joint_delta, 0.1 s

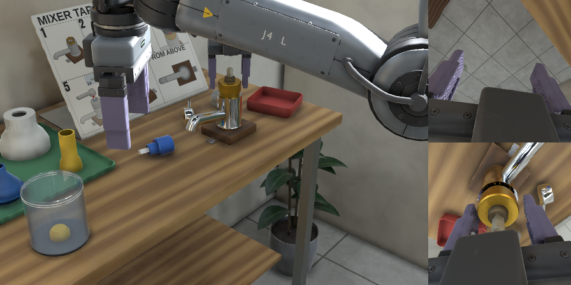R joints -5 14 24 84 -73 -74 -52, 344 -412 979, 1 0 -100, 98 18 1, 63. L joints 4 -2 -18 105 -3 -109 20, 426 114 1134, 0 0 -100, 0 -100 0, 94. Torso joints 744. Base. Camera 238 740 1453, 11 -87 -48, -99 -12 0

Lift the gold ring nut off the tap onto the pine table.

R504439560515565442637500 L500500500501500500500500 B500500500
